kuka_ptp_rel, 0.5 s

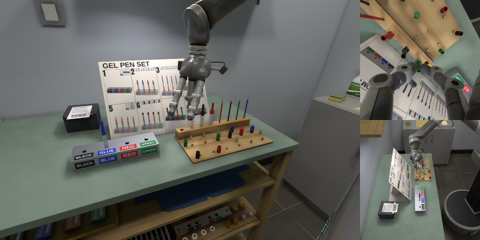R joints 57 61 52 89 -70 69 -129, 615 -223 133, -3 5 -100, -49 87 6, 3, tips 0 -16 177, 30 122 159, 0 9 177, -30 124 157. Torso joints 867. Camera 169 194 389, 69 -56 -46, -62 -79 3

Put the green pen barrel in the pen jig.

PTP_REL {A1 0.36, A2 -1.63, A3 0.64, A4 0.15, A5 0.95, A6 1.30, A7 -1.04}
GRIP(0.0)
